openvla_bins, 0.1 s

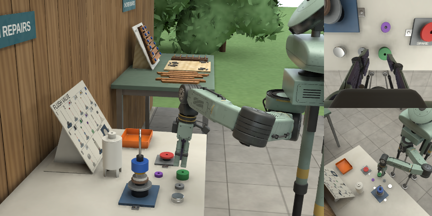R 69 184 1479, -12 95 30, 12 -29 95, 48. Base. Camera 691, 2 -96 -29

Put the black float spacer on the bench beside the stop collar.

121 120 112 129 126 136 89 128 128 128
